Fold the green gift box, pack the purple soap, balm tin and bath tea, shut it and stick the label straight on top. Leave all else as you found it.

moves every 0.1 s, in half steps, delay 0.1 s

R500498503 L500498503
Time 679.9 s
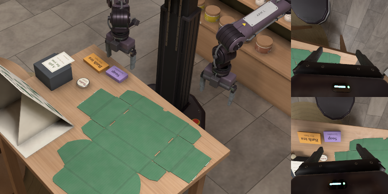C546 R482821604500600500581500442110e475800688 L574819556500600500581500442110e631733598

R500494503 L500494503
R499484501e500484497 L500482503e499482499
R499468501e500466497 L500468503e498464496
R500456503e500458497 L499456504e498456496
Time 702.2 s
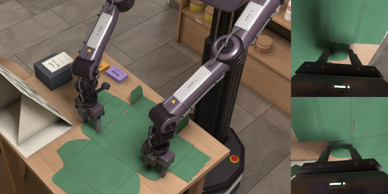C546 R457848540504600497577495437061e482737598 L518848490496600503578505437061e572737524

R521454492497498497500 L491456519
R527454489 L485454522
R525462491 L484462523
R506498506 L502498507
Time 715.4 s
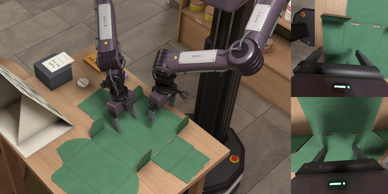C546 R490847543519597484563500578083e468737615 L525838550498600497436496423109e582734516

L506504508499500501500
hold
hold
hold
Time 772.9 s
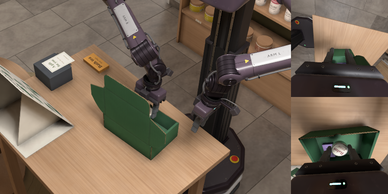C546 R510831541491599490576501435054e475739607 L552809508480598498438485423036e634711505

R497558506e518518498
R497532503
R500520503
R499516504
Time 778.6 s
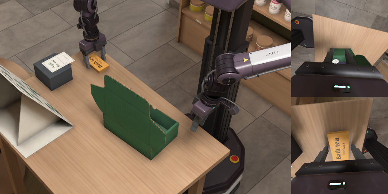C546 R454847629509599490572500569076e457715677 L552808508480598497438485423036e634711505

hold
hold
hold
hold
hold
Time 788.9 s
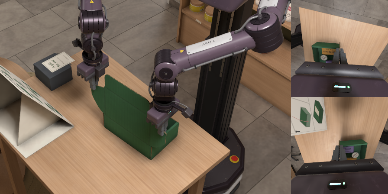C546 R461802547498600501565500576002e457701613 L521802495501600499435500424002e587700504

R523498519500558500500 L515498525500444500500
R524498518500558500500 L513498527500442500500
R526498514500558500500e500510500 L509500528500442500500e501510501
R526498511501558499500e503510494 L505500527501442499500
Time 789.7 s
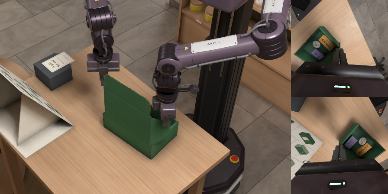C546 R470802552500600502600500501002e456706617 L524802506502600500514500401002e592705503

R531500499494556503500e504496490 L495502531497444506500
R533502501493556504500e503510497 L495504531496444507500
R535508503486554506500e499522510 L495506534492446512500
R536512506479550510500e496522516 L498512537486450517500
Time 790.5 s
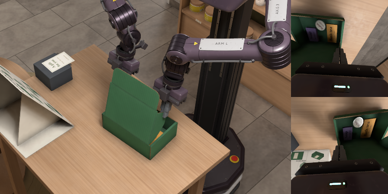C546 R484807554481596479574499433002e455714624 L524807519482596478578500437002e599715503

R522542524465494531500e505538530 L522544526464504529500
R516536518472494529500e506512494 L516540521468506522500
R510526512481494523500e508488463 L512530514476506516500
R507516507489494514500e509486462 L510520507486506509500e463486504
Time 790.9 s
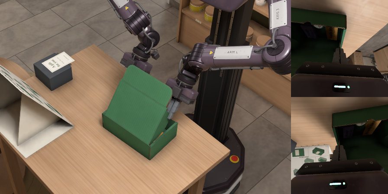C546 R489817559459577452574498433002e455719625 L529817525459577451577501437002e600718504

R503508503495496509500e505494477 L507510504492504503500e484498502
Re501498493
R501498501
hold
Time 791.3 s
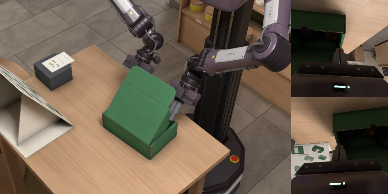C546 R489819560456573448576499435002e456718622 L529818525456573448577500436002e597718504

hold
hold
R500498500500500500538
hold
hold
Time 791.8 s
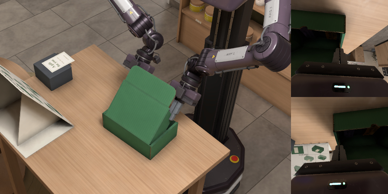C546 R489819560456573448576499435006e456718622 L530818525456573448577500436002e598718504

hold
hold
hold
R506492508
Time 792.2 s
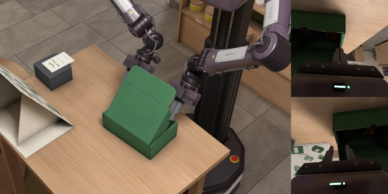C546 R489819560456573448576500435040e456718623 L530819525456573448576500436002e597718504

R518466525
R521450542500500489500
R503458549495504459500e465432583
R484472548491508434500e466414625
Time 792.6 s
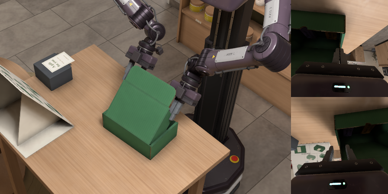C546 R491811567466578448574488434040e451711633 L530819525456573448576500435002e597718504

R478474543488508425500
R482474536490506424500e508468671
R491474521488506422500e526500649
R496476510490508421500e529516603
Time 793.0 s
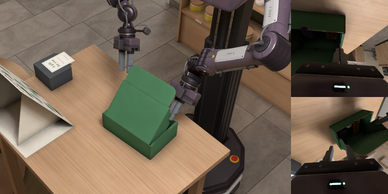C546 R488806574504582443555450433040e450702661 L530818526456573448576500435002e597718504

R501476501490506421500e523522557
R504474493490506421500e512522525
R507474487490508421500e500520494
R508474483490508427500e494526475
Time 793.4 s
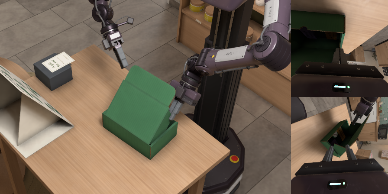C546 R488800574545561435512424436040e455706677 L530818526456573448576499435002e598718504

R508478486493504446500
R508486491495502465500
R507488493495502473500
R506488494497502475500e503524494
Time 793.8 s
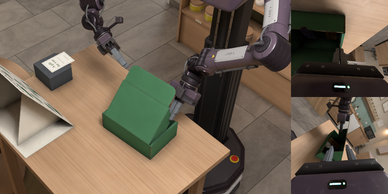C546 R489797571562537431480422440040e454711673 L530818526456573448576499435002e598718504

R507488493497502475500e508536500
R510490490497502475500e516550507
R515490481495504473500e523562511
R521492475496504472500e528570508
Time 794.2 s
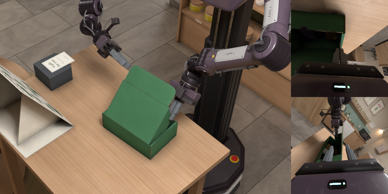C546 R490794568567523429464426443040e456718673 L530818526456573448576499435002e597718504

R525494471497502477500e525562497
R530498465498502490500e518548487
R530502468e511532486
R518502484
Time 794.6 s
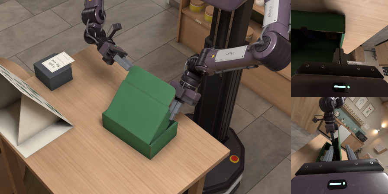C546 R496794562568512427453431445040e462731673 L530818526456573448576499435002e597718504

R506500497500500500500
hold
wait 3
R501498499
R503498497
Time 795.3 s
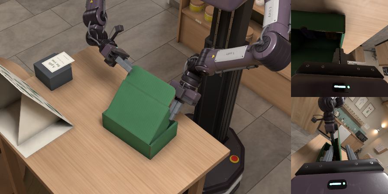C546 R497794560568512427453431445040e462733672 L530819526456573448576499435002e597718504

hold
hold
hold
R501498501500500500460
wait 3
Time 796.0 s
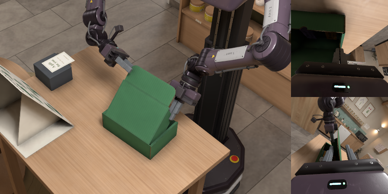C546 R497794560568512427453431445040e462733672 L530819526456573448576499435002e597718504

hold
hold
hold
R503498500
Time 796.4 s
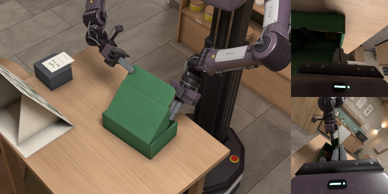C546 R497794560568513427453431445002e462733672 L530818526456573448576499435002e598718504

hold
hold
L501502499500502500512
hold
hold
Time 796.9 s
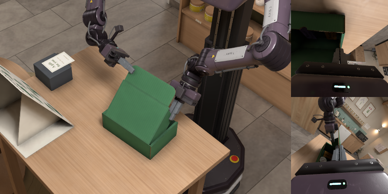C546 R497794560568513428454431444002e462733672 L530819526456573448576499435002e597718504

hold
L501500499501500501500
hold
L513486507
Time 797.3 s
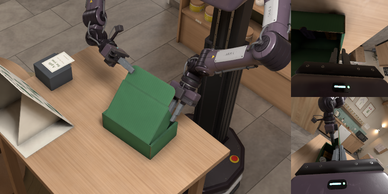C546 R497794560568513427454431445002e462733672 L529819525456573448576500435014e597717504

L533462520504500501500
L554458504511502500500e559456484
L568480457521504501500e600432482
L565502426534504502500e643446498
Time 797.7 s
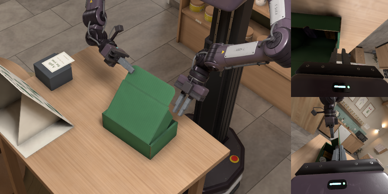C546 R497794560568512427454431445002e462733672 L538813526456577454575504434014e604712502

L542516424544508503500e649480518
L506526442551510504500e594506520
L449538479557510504500e502530504
L411546509554508501500e432542490
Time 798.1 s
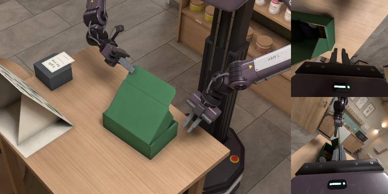C546 R497794560567513427454431445002e462733672 L540819512451587490570532437014e629708503

L420552520538506500500e421548493
L450550518521504501500e439540500
L480534512
L500518506
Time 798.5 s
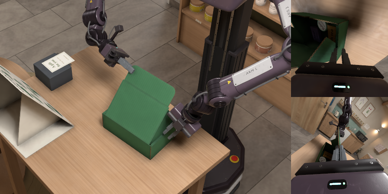C546 R497794560568512427454431445002e462733672 L527829515451587509568545442014e616716503

L510516504
R504502504490500507500 L510520504
R507512507467500526500 L511526505
R509518508447500544500 L513532507
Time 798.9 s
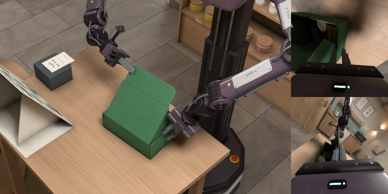C546 R497794561567512427457425449002e462733672 L527830515449585508567546442015e617717503

R507522507440500551500 L513534507
R504524501438500551500
R500526497436500553500
R497526494439500552500
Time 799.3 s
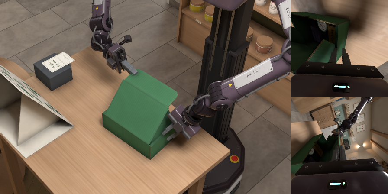C546 R499801562564501423496400496002e465739670 L527830515447585509567547442015e617718503

R494524492439500552500
R493524487439500552500
R490522485439500552500
R490518485449500545500
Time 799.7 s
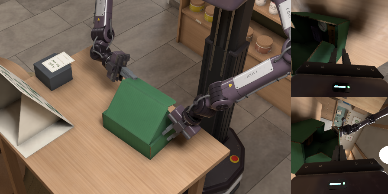C546 R497806561565492425530411535002e467744665 L527830515447584509566548443015e617718503

R493508490471500525500
R498502496490500510500
R500498497
R500498497497500503500
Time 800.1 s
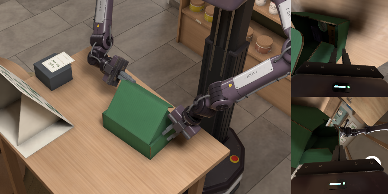C546 R496808559567489427543425551002e468747659 L527830515447584509566548443015e617718503

hold
R503500503504500496500
R515504517524500481500e493492516
R523506525539500468500
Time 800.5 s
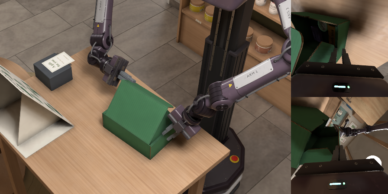C546 R497808561566490426538419545002e468746661 L527830515447584509566548443015e617718503

R525508526540500466500
R519508521535500472500
R513506512522500482500
R507504507511500491500
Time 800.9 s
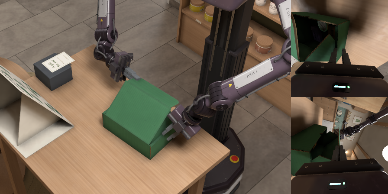C546 R501809565564495424519405523002e468744666 L527830515447585509567548442015e617718503

R506502503504500496500
hold
hold
R501500499500500500540
R501500499500500500540
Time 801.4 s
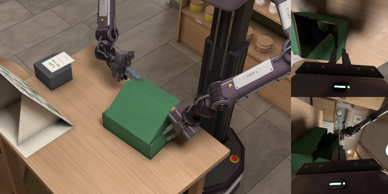C546 R501810566564495424517404521002e468744667 L527830515447585509566548442015e617718503

R501500499500500500540
R501500499500500500540
R500500500500500500540
R500500500499500501540
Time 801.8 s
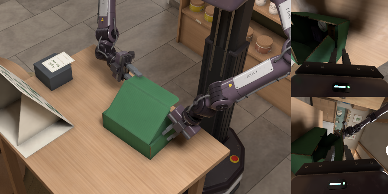C546 R502810566564495424517404521037e468744667 L527830515447584509566548442015e617718503

hold
hold
hold
hold
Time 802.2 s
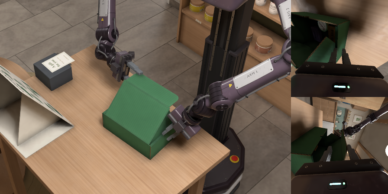C546 R502810566564495424518404521057e468744667 L527830515447584509566548442015e617718503

hold
hold
R499500501
R481500523502498504500
R462496549502496510500
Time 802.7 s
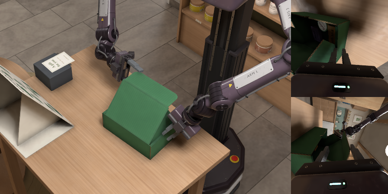C546 R502810566564495424518404521070e468744667 L527830515447585509566548442015e617718503

R471476542504486531500
R502454518506476558500
R516444504507470571500
R521442504509468575500
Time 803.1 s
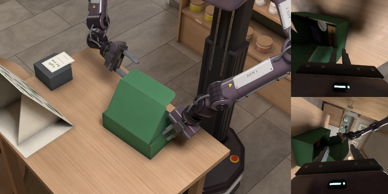C546 R497804573570514430539410521070e460729671 L527830515447585509567547442015e617718503

R520446500508466576500
R518452492509466575500
R516466477509466575500
R517482459508466576500
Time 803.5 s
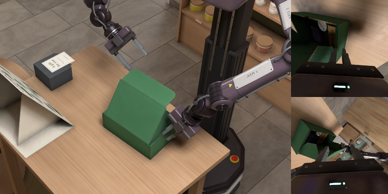C546 R501793573564557449576442531070e455712674 L527830515447584509567548443015e617718503

R517494442508466576500
R517500430509468575500
R517502427509470575500
R515500429507470573500
